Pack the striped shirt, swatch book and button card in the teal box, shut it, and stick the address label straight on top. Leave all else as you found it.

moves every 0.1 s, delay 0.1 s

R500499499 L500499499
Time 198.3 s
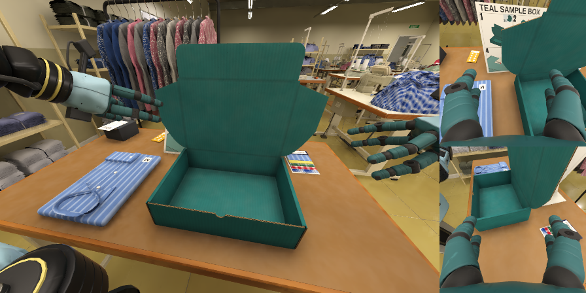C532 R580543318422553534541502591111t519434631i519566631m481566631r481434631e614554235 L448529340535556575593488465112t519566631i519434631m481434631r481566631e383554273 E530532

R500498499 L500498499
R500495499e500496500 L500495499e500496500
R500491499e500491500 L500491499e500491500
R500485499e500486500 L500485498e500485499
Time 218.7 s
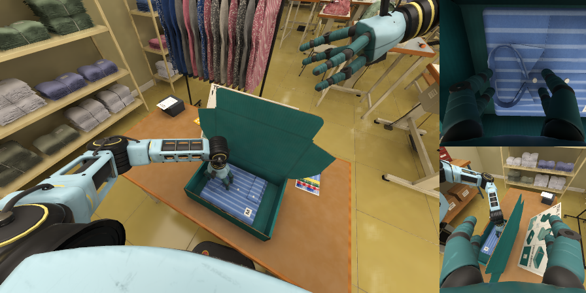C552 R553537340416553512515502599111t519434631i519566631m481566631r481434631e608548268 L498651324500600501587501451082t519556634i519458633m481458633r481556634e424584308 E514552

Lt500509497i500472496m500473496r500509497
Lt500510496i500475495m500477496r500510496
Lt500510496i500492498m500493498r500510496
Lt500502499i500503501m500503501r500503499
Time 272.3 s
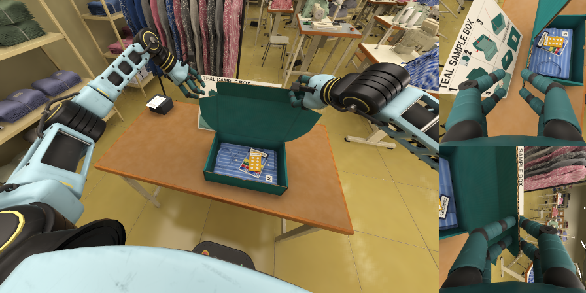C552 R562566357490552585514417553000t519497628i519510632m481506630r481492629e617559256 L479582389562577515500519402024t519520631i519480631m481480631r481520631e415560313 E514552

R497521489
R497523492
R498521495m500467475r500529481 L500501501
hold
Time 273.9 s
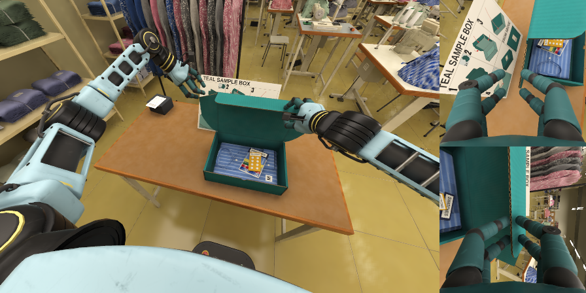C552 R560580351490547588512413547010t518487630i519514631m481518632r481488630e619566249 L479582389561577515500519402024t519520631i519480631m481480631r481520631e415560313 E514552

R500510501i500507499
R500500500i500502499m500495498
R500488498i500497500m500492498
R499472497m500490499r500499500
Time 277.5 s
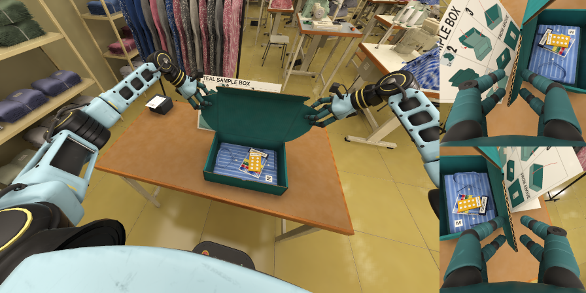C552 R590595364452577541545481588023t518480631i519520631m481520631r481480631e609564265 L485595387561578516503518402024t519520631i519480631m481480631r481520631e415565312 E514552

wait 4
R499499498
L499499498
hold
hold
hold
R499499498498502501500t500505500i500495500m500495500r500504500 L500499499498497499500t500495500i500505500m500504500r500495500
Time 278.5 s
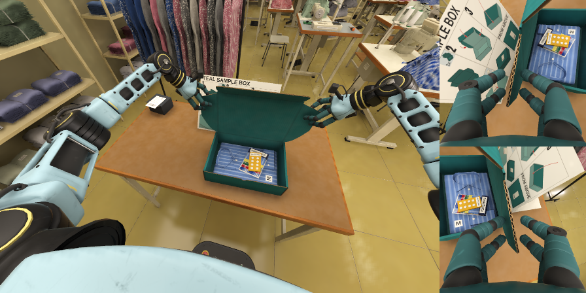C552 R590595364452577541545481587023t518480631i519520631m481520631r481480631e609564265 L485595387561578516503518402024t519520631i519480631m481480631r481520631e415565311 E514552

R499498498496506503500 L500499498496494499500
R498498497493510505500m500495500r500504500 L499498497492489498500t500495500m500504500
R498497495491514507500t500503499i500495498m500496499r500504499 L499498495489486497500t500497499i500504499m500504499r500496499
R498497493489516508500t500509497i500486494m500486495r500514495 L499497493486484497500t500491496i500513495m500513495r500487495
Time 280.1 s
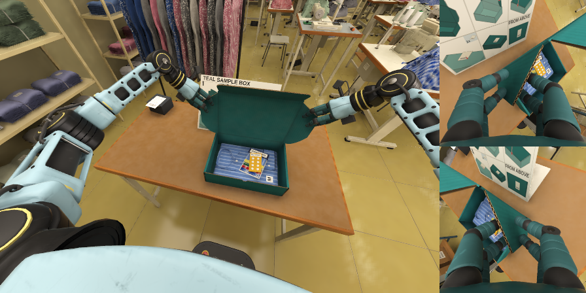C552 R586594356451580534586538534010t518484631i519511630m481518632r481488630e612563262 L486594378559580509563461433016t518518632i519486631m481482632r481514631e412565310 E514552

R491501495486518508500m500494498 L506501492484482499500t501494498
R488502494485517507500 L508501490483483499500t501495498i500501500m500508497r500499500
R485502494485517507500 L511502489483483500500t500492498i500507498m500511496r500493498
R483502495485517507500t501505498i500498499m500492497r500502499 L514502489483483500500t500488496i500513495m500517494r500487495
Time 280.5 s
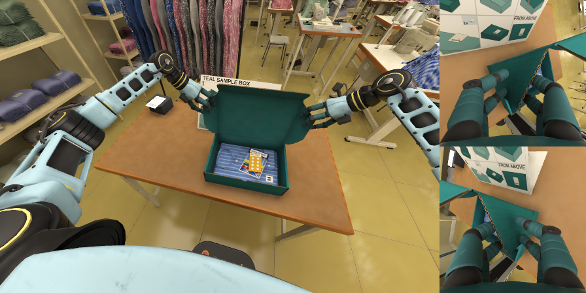C552 R582594355450581530586550509012t518483632i519512631m481518632r481487630e612563263 L488594376559581506574450455016t519518632i519486631m481482632r481514631e412564311 E514552

R482502497485517507500t501506498i500496498m500491497r500503498 L515502490483482500500t500485494i500517492m500521491r500483492
R482502499485517507500m500490497r500504498 L516502492483482500500t500488496i500511495m500518493r500489495
R482502501485516507500t500507498i500494498m500488496r500506498 L516502494484483500500t500493497i500501499m500513494r500498499
R484501502487514506500i500495498m500487496r500506498 L514502495486486500500t500496499i500496502m500509497r500501500
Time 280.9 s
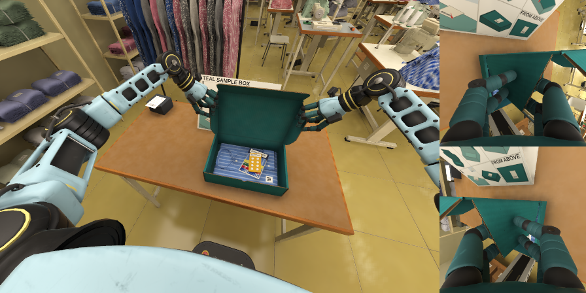C552 R576595354449582526581556483006t519486630i519509629m481516631r481490629e610563264 L493595373557582502581444481000t518514630i519498626m481486631r481505628e414564312 E514552

R488501501490511504500i500497499m500491497r500503499 L512502496489490500500t500498500i500495503m500506498r500502500
Rt500502499i500500501m500495498r500499500 L508501497493494500500t500499500m500503499r500500499
R496500500t500500501i500502501m500498499r500498500 Lt500501501r500498499
Rt500499501i500503502m501500500r500498501 Li500498501m500500501r500501500
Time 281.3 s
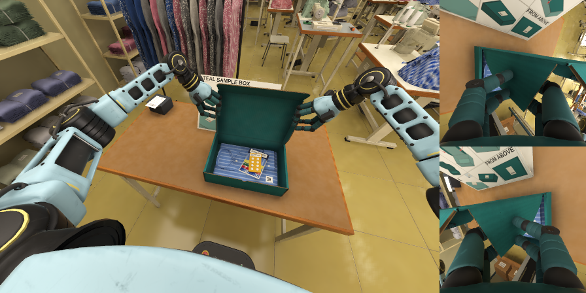C552 R573596355449583523576556467002t519489630i519507628m481511630r481490629e608563266 L496596372556583499583444497004t518512630i519493628m481488630r481509629e418564313 E514552

Rt500499501i500503502m500502501r500498501 Li500497502m500501500r500502501
Rt500499500i500503501m500501500r500498501 Li500496502m500501500r500503501
R499500499i500502501m500501500r500498501 Lt500501500m500500499
Rt500504500i500503501m500502501r500502501 Lt500498499i500503499m500505498r500497499
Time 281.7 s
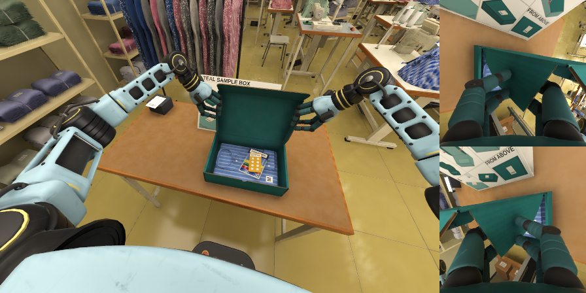C552 R573596355448583523576556467007t519488631i519511630m481513630r481488630e608563267 L497596372557582499582443498008t518514631i519490630m481487631r481510630e418564313 E514552

Rm500502501 Lt500497498i500505498m500506497r500495498
Rm500502501r500503501 Lt500496499i500506498m500507498
Rt500500501r500504500 Lr500496499
Rt500499500r500504500 Lt500497500i500506498m500508498r500495499
Rr500505500 Lt500497499i500507497m500509497r500494498
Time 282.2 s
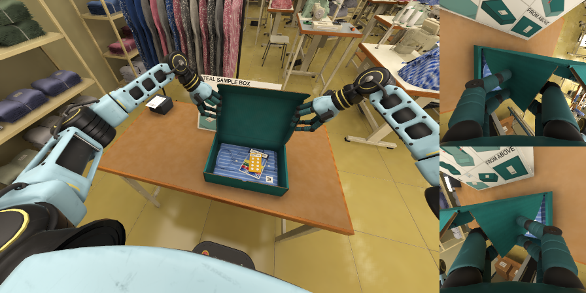C552 R573596355448583523576556467006t519491631i519513631m481515631r481491631e608563267 L497596372557582499582443498005t518511630i519491630m481488630r481509629e418564313 E514552

Rt500503499i500497499m500496499r500503499 Lt500496498i500508496m500510496r500493497
Rt500507498i500492497m500491497r500506497 Lt500495498i500509496m500511495r500492496
R499501495502500500500r500506496 L499501495502500499500t500495498i500510496m500513495r500491496
R499504489506500499500t500506497i500491496m500490496r500507496 L496504489505500498500t500494497i500511495m500514494r500490495
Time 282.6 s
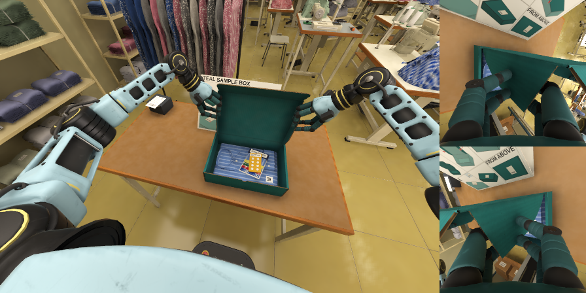C552 R573596355448583523576556468003t519493631i519512630m481514631r481495630e608563267 L497596372556583499583444497003t518510629i519491629m481489630r481508629e418564313 E514552

R498509479511499498500i500490496m500489496r500508496 L494508480511500497500i500512494m500515493r500488494
R496513471516499497500t500507497i500489496m500488495r500509496 L492512471516500496500t500493497i500513494m500515493r500487494
R495517466519499497500t500508497m500487495r500510495 L492517466519501495500t500491496m500516492r500486493
R494521465520498496500t500509496i500489495m500486494r500511494 L492520465520501495500i500512494m500517492r500485492e456503467
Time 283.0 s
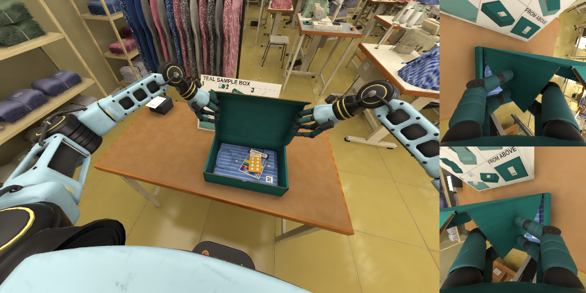C552 R572598349451581534578557476001t519492630i519510630m481513630r481495630e614565259 L495599366558580510581442489001t518511629i519494628m481490629r481507629e410566309 E514552

R493524466521498496500 L493523465520502495500t500489495i500513493m500518491r500484491
R493526468521498496500t500511495i500488494m500484493r500513493 L493525467521502495500
R494528470520498496500t500511495i500487494m500483493r500514493 L493527469521503496500
R495529473520497496500t500512495i500486494m500482492r500515492 L494528471520503496500
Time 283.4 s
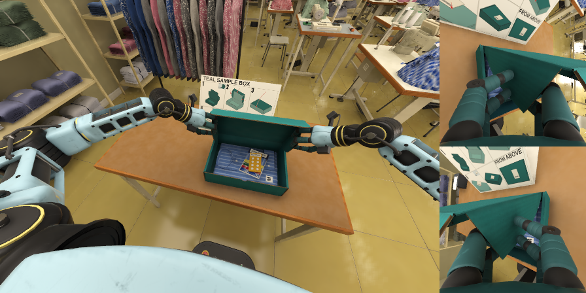C552 R570605339456573553583555492000t519493630i519509629m481513630r481496629e622568241 L493605356562573530578444473000t518511629i519494628m481490629r481507629e396567299 E514552

R496528476519495495500t500513494i500485493m500480491r500516491 L494528474520504497500
R497527479519494494500i500484492m500479490r500517490 L494526478519506498500i500512495
R498523482516494494500 L495523481518506499500
R499519485513495495500 L496519485515505500500
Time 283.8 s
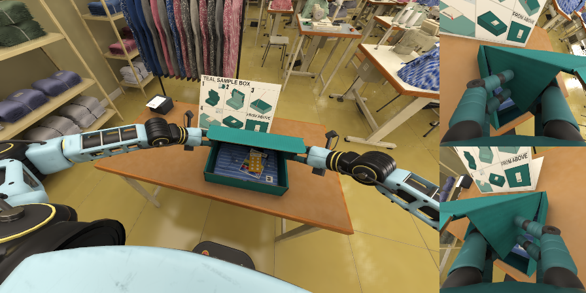C552 R569614331459562567587548509000t519493630i519509629m481512630r481496629e625567228 L490614348565562544576451456000t518510629i519494628m481490629r481507629e389567290 E514552

R498514489509496497500 L497513489510504500500
L499508493
hold
L500501497500501499500
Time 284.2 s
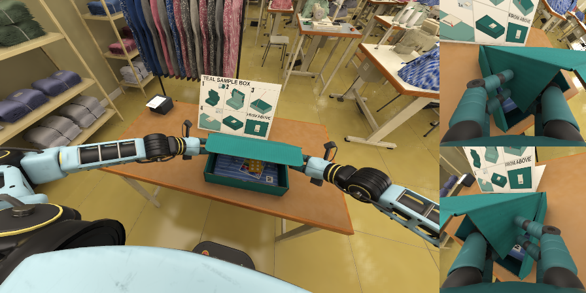C552 R569618328460557572589542517000t519493630i519509629m481512630r481496629e625567223 L489618345567557548574457448000t518510629i519494628m481490629r481507629e386568285 E514552

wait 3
Rt500510495i500488494m500484493r500513493
Rt500503499i500496499m500495498r500504498
Rt500499500i500501500m500501500r500499500
Rt500497500i500503500m500503500r500497500
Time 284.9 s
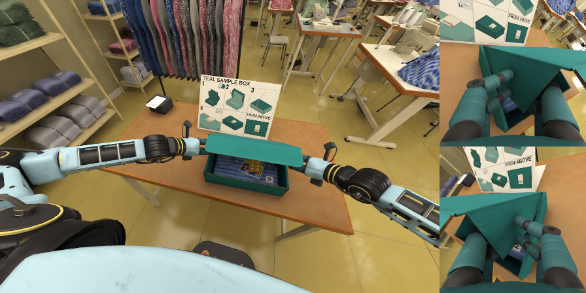C552 R569618328459556572589542517001t519493630i519510629m481513630r481496630e625567222 L489618345567556549574458448000t518510629i519494628m481490629r481507629e386568285 E514552

Rt500495500i500505500m500505500r500495500
R499500499t500480500i500519501m500518500r500477500
Rt500469501i500535500m500534499r500467501
Rt500474501i500530501m500536498
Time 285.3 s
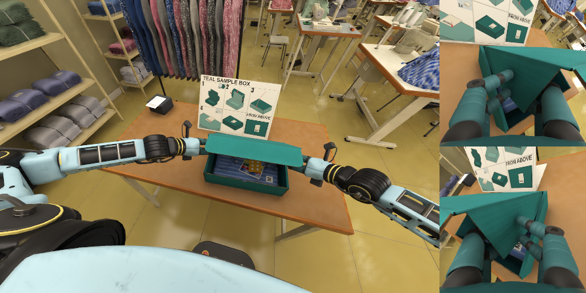C552 R569618328459556571589543517014t519486630i519516630m481520630r481489630e625567223 L489618345567556549574458448000t518510629i519494628m481490629r481507629e386568285 E514552

Ri500515500m500515500
Ri500502500m500499500
R500500497t500499500m500492501r500497500
R498501488497500500500
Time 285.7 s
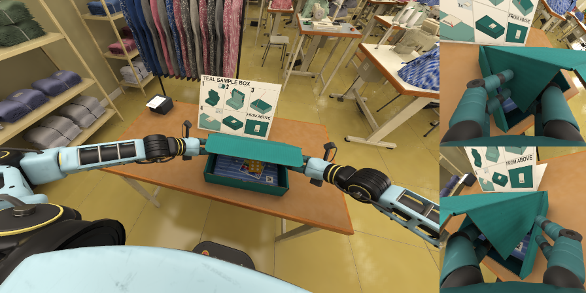C552 R569618328458556571588543517066t519460631i519542631m481546630r481461631e625567223 L489618345567557549574458448000t518510629i519494628m481490629r481507629e386568285 E514552

R497504476493500501500
R497507460489500502500
R500510450486500503500
R513508452485500503500
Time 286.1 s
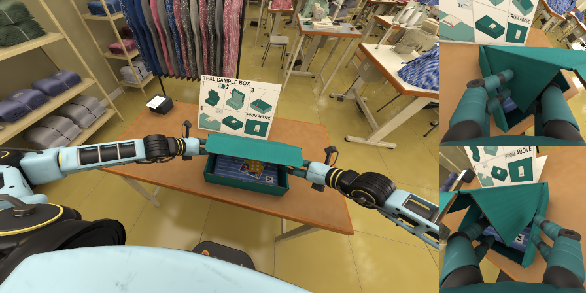C552 R568619321458560568588545514064t519460631i519541631m481541631r481460631e626564219 L489618345567557549574458448000t518510629i519494628m481490629r481507629e386568285 E514552

R528504460486499503500
R542498472490497502500
R548491480494494500500 Li500511495m500519491r500483491
R537477486500488497500
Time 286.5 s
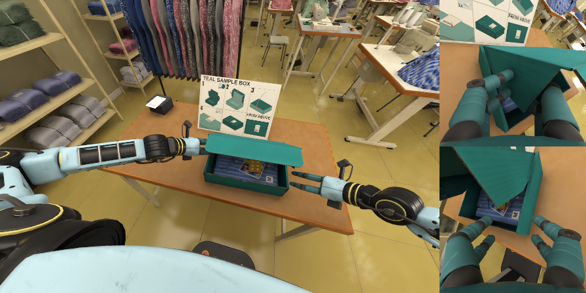C552 R576622307456569557587549507064t519460631i519540631m481541631r481460631e626553210 L489618345567557549574458448000t518510629i519494628m481490629r481507629e386568285 E514552

R521465489505483494500e496483481
R505456492508480492500
R496453496508479490500
R490453501507479488500
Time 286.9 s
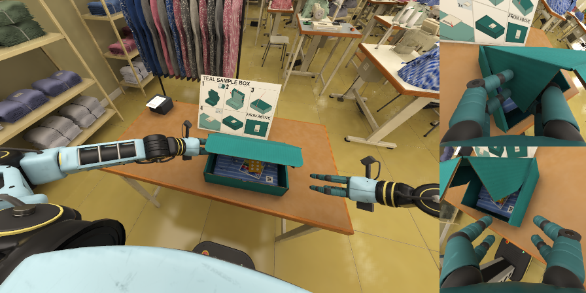C552 R585612303451570552587544523064t519460631i519540631m481541631r481460631e624546204 L489618345567557549574458448000t518510629i519494628m481490629r481507629e386568285 E514552

R487454505506480486500
R484456509505480485500
R481458513504481484500
R479461517503482483500
